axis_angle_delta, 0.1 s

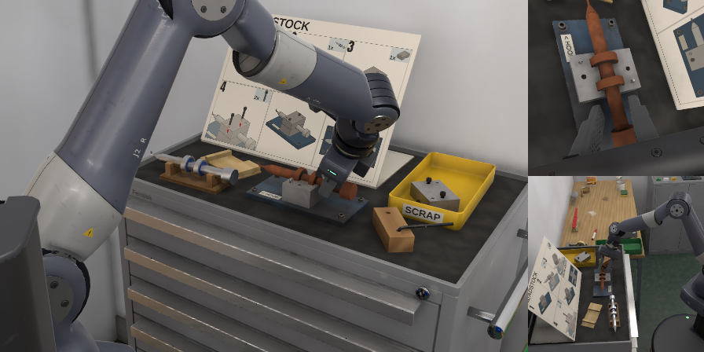R 414 -432 56, 57 7 -82, 68 -61 42, 33. Base. Camera -567 -170 526, 90 -13 -42, -14 -99 2

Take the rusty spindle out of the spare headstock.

position: 0.5 0.1 -0.8; rotation: -0.89 -0.43 0.18 0.1
